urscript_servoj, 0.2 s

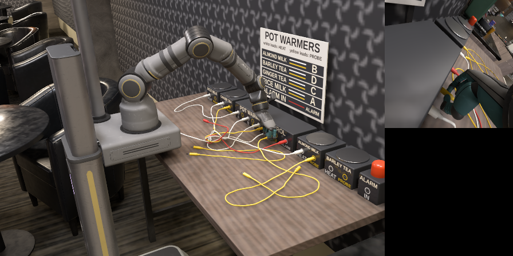R joints 32 54 30 91 -67 57 131, 512 -143 843, 6 16 -98, -10 -98 -17, 0, tips 13 30 90, 15 46 92, 6 38 53. Torso joints 593. Base. Camera -272 -1313 1513, 34 85 -40, 91 -40 -7
servoj([0.5517, 0.9368, 0.5218, 1.5893, -1.1694, 0.9918, 2.2891])
rq_move(255)
set_thumb([0.013, 0.030, 0.090])
set_index([0.015, 0.046, 0.092])
set_middle([0.006, 0.038, 0.053])
set_torso([0.593])
set_base([0.000, 0.000, 0.0000])

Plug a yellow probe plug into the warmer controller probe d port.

servoj([0.5475, 0.9442, 0.5238, 1.5715, -1.1678, 0.9952, 2.2812])
set_thumb([0.018, 0.045, 0.082])
set_index([0.020, 0.030, 0.081])
set_middle([0.006, 0.037, 0.054])
set_base([0.000, 0.000, 0.0002])
